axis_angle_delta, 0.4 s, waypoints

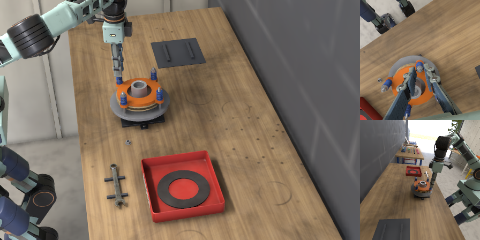R 471 57 145, 0 1 -100, 26 96 1, 22. Base. Camera 363 -1563 1231, 14 76 -63, 98 -19 -1

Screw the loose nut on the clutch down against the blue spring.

position: 0.0 0.0 0.0; rotation: -0.04 0.25 -0.97 0.2; gripper: 1.0
base: 0.0 0.1 0.0
